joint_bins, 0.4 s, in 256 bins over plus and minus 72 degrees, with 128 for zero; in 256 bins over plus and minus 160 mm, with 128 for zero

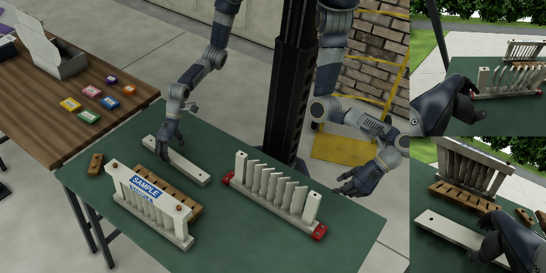R joints 21 17 -34 76 15 -50 17, 555 -113 31, 2 29 -96, 100 -4 0, 63, tips 15 8 124, 21 85 126, 4 86 125, -12 86 122, -27 88 109. L joints 40 31 41 71 32 -108 -43, 393 462 130, 11 -63 -77, -98 -17 0, 24, tips 15 -20 125, 15 -73 125, 6 -44 74, -10 -41 66, -21 -39 59. Torso joints 657. Base. Camera 1260 651 1109, -55 -47 -69, -64 77 -2

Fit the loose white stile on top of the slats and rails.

127 128 128 119 128 137 128 165 128 128 128 128 128 128 128 128 128 128 128 128 128 128 128 128 128 128 128 128 128 128 61 128 128 128 128 128 128 128 128 128 128 128 128 128 128 128 128 128 128 128
